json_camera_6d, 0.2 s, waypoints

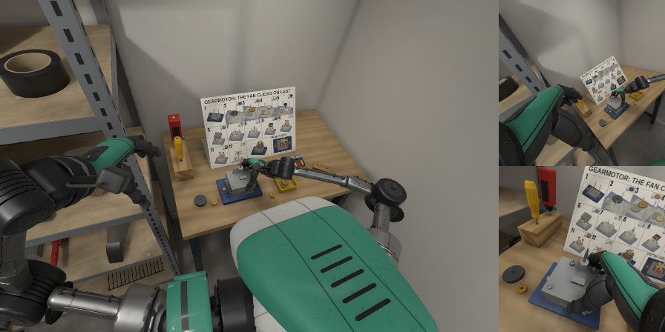R -21 48 957, -50 63 60, -32 -78 55, 82, tips 15 0 126, 21 96 125, 4 97 126, -13 97 122, -27 93 108. L -192 20 463, 23 43 87, 1 90 -44, 90, tips 15 6 124, 21 -99 125, 4 -100 125, -12 -100 122, -28 -100 105. Base. Camera 850, 11 -62 -77
{"right": {"position": [-0.021, 0.048, 0.957], "rotation": [-0.809, -0.081, -0.582, -0.316, -0.775, 0.547], "gripper": 0.082, "thumb": [0.015, 0.000, 0.126], "index": [0.021, 0.096, 0.125], "middle": [0.004, 0.097, 0.126], "ring": [-0.013, 0.097, 0.122], "little": [-0.027, 0.093, 0.108]}, "left": {"position": [-0.192, 0.020, 0.463], "rotation": [0.974, -0.110, -0.197, 0.011, 0.896, -0.445], "gripper": 0.090, "thumb": [0.015, 0.006, 0.124], "index": [0.021, -0.099, 0.125], "middle": [0.004, -0.100, 0.125], "ring": [-0.012, -0.100, 0.122], "little": [-0.028, -0.100, 0.105]}, "base": [0.000, 0.000, 0.000]}

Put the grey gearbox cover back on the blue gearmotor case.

{"right": {"position": [-0.022, 0.054, 0.965], "rotation": [-0.812, -0.083, -0.578, -0.316, -0.770, 0.554], "gripper": 0.067, "thumb": [0.017, 0.052, 0.119], "index": [0.020, 0.060, 0.123], "middle": [0.005, 0.079, 0.125], "ring": [-0.012, 0.087, 0.122], "little": [-0.027, 0.095, 0.107]}, "left": {"position": [-0.192, 0.021, 0.464], "rotation": [0.974, -0.110, -0.197, 0.011, 0.895, -0.445], "gripper": 0.091, "thumb": [0.015, 0.005, 0.124], "index": [0.021, -0.099, 0.125], "middle": [0.004, -0.099, 0.125], "ring": [-0.012, -0.100, 0.122], "little": [-0.028, -0.100, 0.105]}, "base": [0.000, 0.000, -0.001]}
